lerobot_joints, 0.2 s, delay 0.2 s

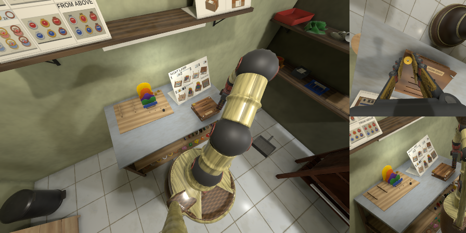R joints 54 18 33 87 0 42 -80, 371 -473 83, 0 0 -100, -44 90 0, 24. Torso joints 192. Base. Camera 34 152 870, 47 -26 -85, -49 -87 0
{"j1.pos": 54.2, "j2.pos": 18.4, "j3.pos": 33.1, "j4.pos": 86.6, "j5.pos": -0.1, "j6.pos": 41.5, "j7.pos": -80.2, "grip.pos": 18, "t1.pos": 192.5, "forward.pos": 0.0, "left.pos": 0.0, "turn_left.pos": 0.0}

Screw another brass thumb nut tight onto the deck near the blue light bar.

{"j1.pos": 54.1, "j2.pos": 18.7, "j3.pos": 32.9, "j4.pos": 86.3, "j5.pos": 0.1, "j6.pos": 41.8, "j7.pos": -24.4, "grip.pos": 17, "t1.pos": 192.5, "forward.pos": 0.0, "left.pos": 0.0, "turn_left.pos": 0.0}
